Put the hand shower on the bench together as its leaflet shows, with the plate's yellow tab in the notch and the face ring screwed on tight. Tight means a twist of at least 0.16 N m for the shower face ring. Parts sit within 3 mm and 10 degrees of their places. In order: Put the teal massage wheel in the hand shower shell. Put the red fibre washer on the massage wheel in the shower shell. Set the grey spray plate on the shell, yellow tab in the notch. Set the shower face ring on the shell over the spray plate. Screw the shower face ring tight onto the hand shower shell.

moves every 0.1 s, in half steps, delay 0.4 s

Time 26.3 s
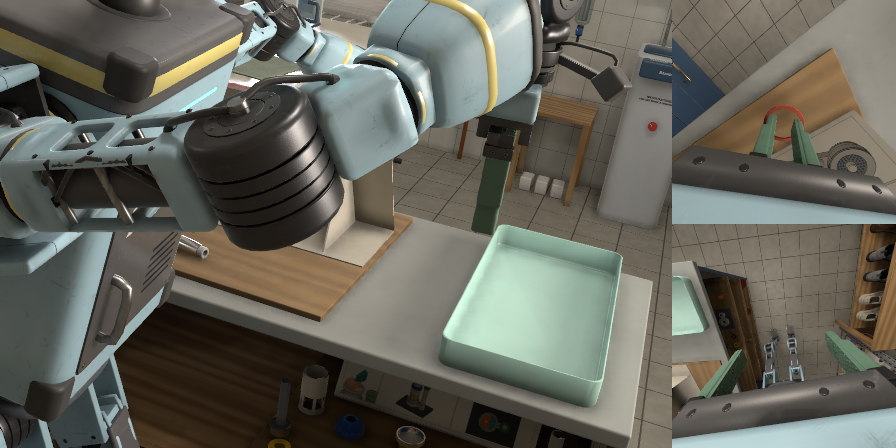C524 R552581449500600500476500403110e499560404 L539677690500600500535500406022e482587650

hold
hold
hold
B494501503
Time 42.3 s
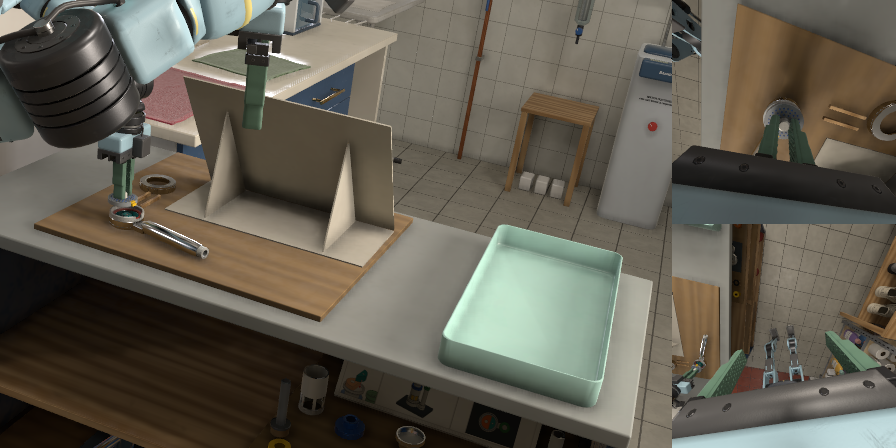C524 R490582502500600500505500400110e453560444 L426674641499600500530500595015e365585675

L500510500
hold
hold
L500500500500500500516
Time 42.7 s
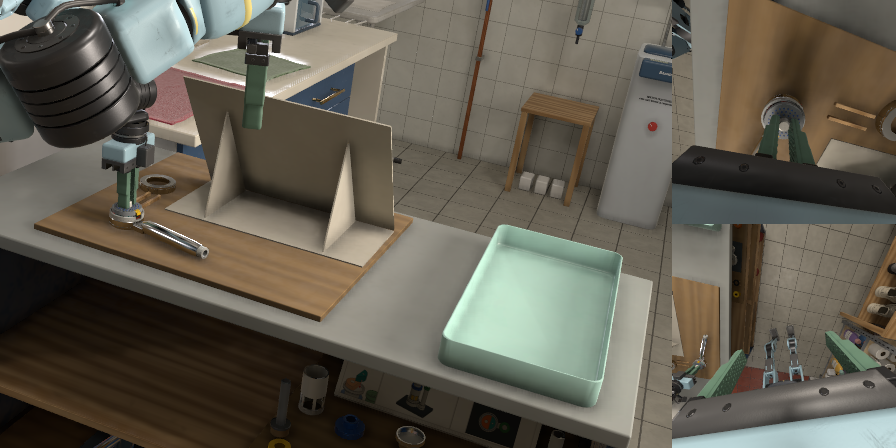C524 R490581502500600500506500400110e453560444 L427678641500600500531500595015e368588675

hold
hold
hold
L500496500
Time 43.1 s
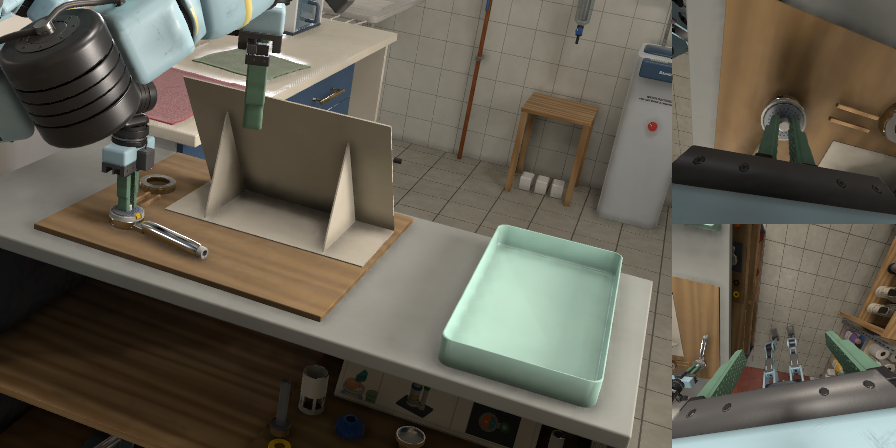C524 R490582502500600500506500400110e453560444 L427679641500600500531500595015e368588675

L500480500
L497460503500498500540
L491446514500490500540
L481444529500480500540
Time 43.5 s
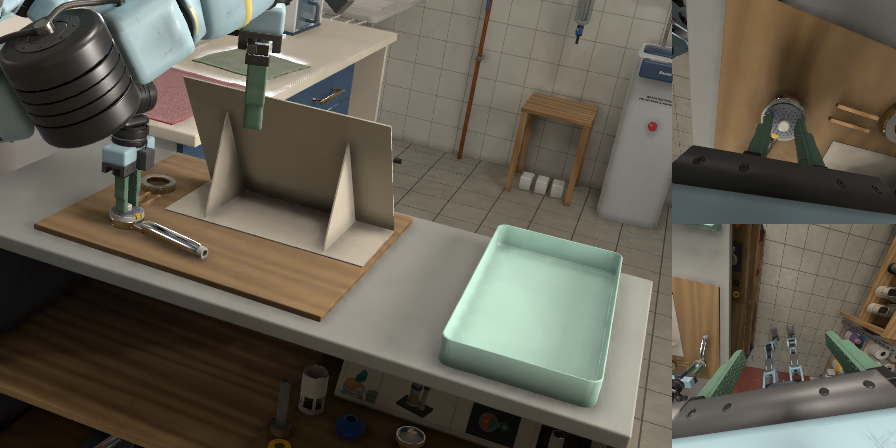C524 R490582502500600500506500400110e453560444 L427679641500600500531500595031e368588675

L465464553499464502540e441460491
L453488574499450502500
L455504586500442500500
L466510592500442500500
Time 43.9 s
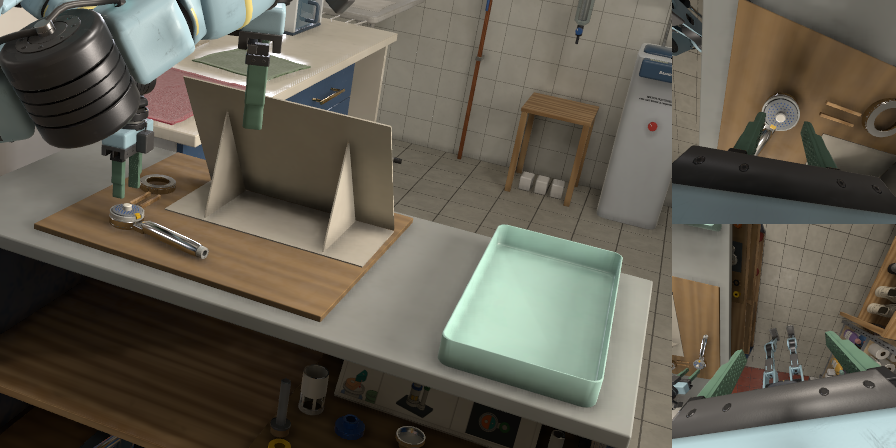C524 R490582502500600500506500400110e453560444 L426671642500600500527500596050e364584674

L488514594500444500500
L512516594500446500500
L538516580500458500500
L557514566500470500500
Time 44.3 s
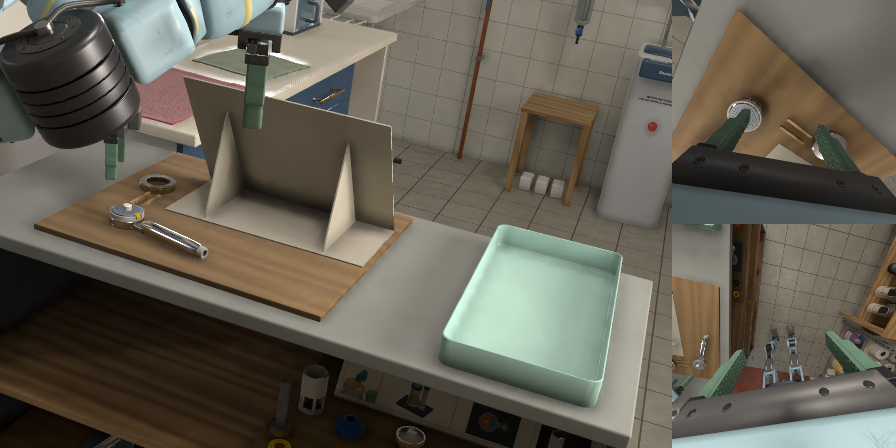C524 R490581502500600500506500400110e453560444 L417667657500600500493500600090e352575672

L558512550502478501500
L549510535502484501500
L534506523502490501500
L522504515
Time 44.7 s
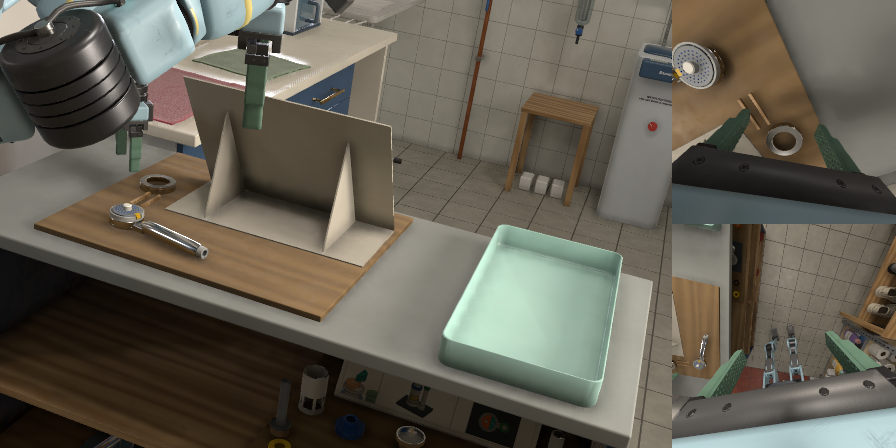C524 R490582502500600500506500400110e453561444 L419670677501600500455501589090e353576672

L512502507500498500500
hold
hold
hold
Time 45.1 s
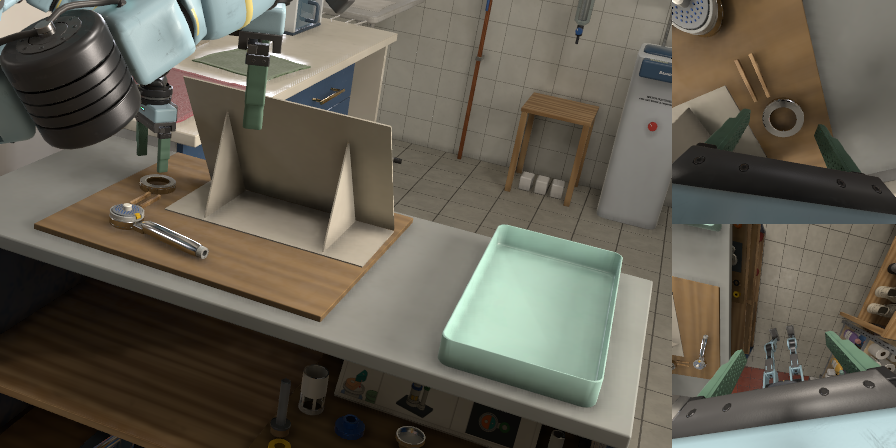C524 R490582502500600500506500400110e453561444 L429672685500600500443500582090e362582674

hold
L504520506
L508538512
L507542509
L507536505
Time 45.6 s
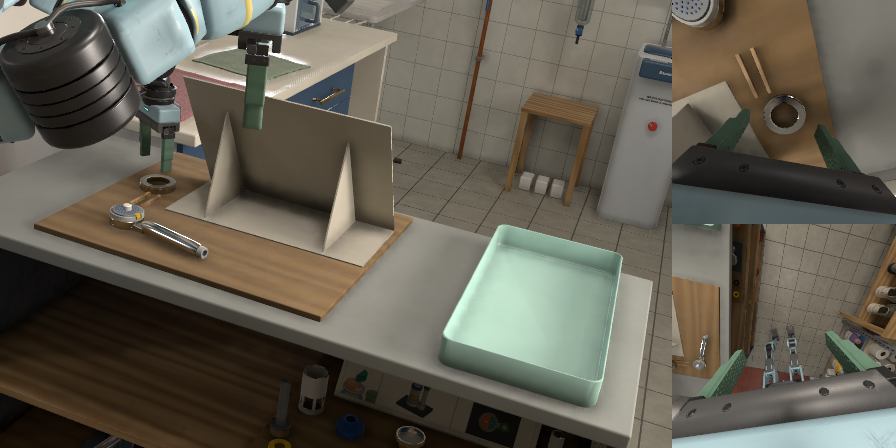C524 R490581502500600500506500400110e453560444 L431672686500600500443500582090e363584674

L501530503
L500526500
L500514500
L500504500
